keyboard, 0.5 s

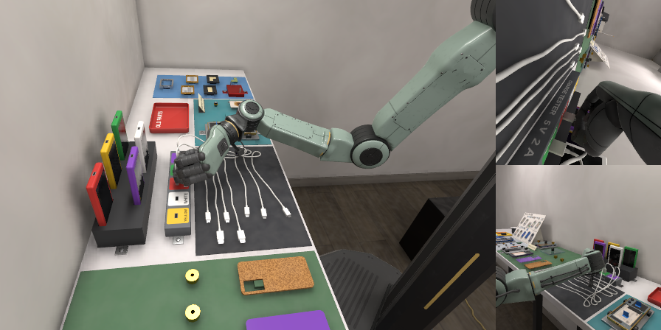R -149 469 548, -92 34 -18, 17 -7 -98, 0, tips 22 49 128, 26 61 129, 8 52 85, -14 48 76. Base. Camera 532, 5 61 79, 100 -9 0

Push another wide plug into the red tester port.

> f8 s1 thumb 0 1 0 middle 0 0 -5 ring 0 1 -5
